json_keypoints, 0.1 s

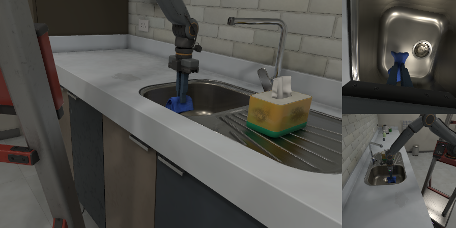R 534 -425 829, -1 0 -100, -70 -71 1, 10. Camera -623 -524 1193, 93 11 -35, 13 -99 5
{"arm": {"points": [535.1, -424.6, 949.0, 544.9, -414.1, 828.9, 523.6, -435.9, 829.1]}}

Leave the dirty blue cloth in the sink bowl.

{"arm": {"points": [532.0, -432.0, 899.9, 540.3, -423.9, 779.7, 522.4, -442.2, 780.0]}}
